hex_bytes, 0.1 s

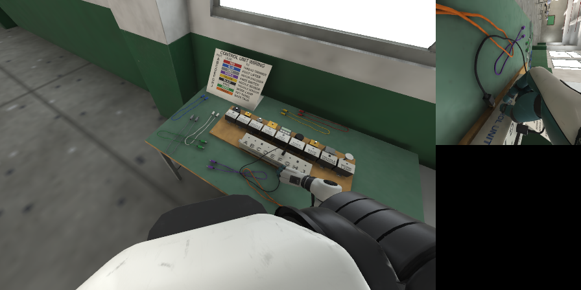R 329 712 286, 8 71 69, -99 0 12, 0, tips 15 38 125, 16 56 125, 6 43 74, -10 40 66, -22 39 59. Base. Head -12 57. Camera 762, 0 84 54, 100 0 0

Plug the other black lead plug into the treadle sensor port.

800800800808806807FFF800800800800800800800800800800800800800800800800800800800800
